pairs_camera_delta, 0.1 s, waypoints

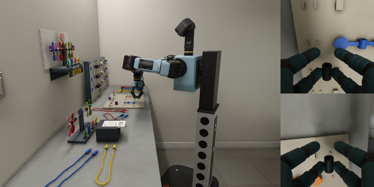R -11 -45 1863, -3 97 25, 99 5 -9, 20, tips 19 -18 131, 19 18 131, -19 16 133, -19 -10 132. L -27 25 1594, -3 97 25, -100 -3 1, 20, tips 19 18 131, 19 -18 131, -19 -14 133, -19 13 133. Base. Camera 470, 0 -97 -24

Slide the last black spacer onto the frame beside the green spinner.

R: position x=-20 y=-31 z=+3 rotation rx=+1.1 ry=+8.6 rz=+5.0 grip=+1 thumb thumb_x=+0 thumb_y=+0 thumb_z=+0 index index_x=+0 index_y=+0 index_z=+0 middle middle_x=+0 middle_y=-11 middle_z=-4 ring ring_x=+0 ring_y=+12 ring_z=-5 | L: position x=-40 y=+2 z=-51 rotation rx=-0.1 ry=+1.9 rz=+2.6 grip=-1 thumb thumb_x=+0 thumb_y=+1 thumb_z=+0 index index_x=+0 index_y=+0 index_z=+1 middle middle_x=+0 middle_y=+14 middle_z=-5 ring ring_x=+0 ring_y=-14 ring_z=-5 | base forward=+0 left=+0 turn_left=+0.0
